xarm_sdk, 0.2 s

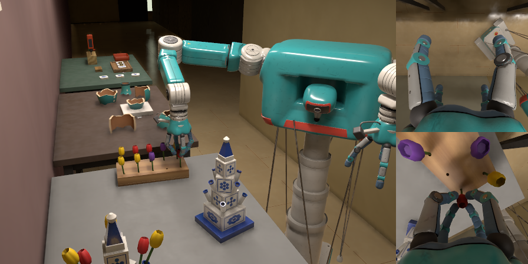R 385 -409 97, -1 -1 -100, -73 68 0, 23, tips 0 -18 123, 18 0 123, 0 19 124, -17 0 123. L 521 218 249, 0 0 -100, 0 -100 0, 126, tips 0 73 123, 73 0 123, 0 -73 123, -73 0 123. Base. Camera 1396 175 679, -82 -41 -40, -45 89 0
right.set_servo_cartesian([384.9, -408.7, 97.3, 180.0, -0.7, -133.0])
right.set_gripper_position(157)
right.move_thumb(0.0, -18.0, 123.3)
right.move_index(17.8, 0.0, 123.1)
right.move_middle(0.0, 18.7, 123.5)
right.move_ring(-17.4, 0.0, 123.2)
left.set_servo_cartesian([520.6, 217.6, 249.1, 180.0, 0.0, 0.1])
left.set_gripper_position(850)
left.move_thumb(0.0, 72.7, 123.1)
left.move_index(72.8, 0.0, 123.1)
left.move_middle(0.0, -72.8, 123.1)
left.move_ring(-72.8, 0.0, 123.1)
base.move(0.0, 0.0, 0.0)

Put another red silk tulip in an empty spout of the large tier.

right.set_servo_cartesian([385.1, -408.5, 95.5, 179.9, -0.7, -132.9])
right.set_gripper_position(28)
right.move_thumb(0.0, -13.0, 123.3)
right.move_index(13.6, 0.0, 123.5)
right.move_middle(0.0, 12.7, 123.5)
right.move_ring(-12.4, 0.0, 123.2)
left.set_servo_cartesian([520.5, 217.7, 248.7, 180.0, 0.0, 0.1])
base.move(-0.1, 0.0, 0.0)
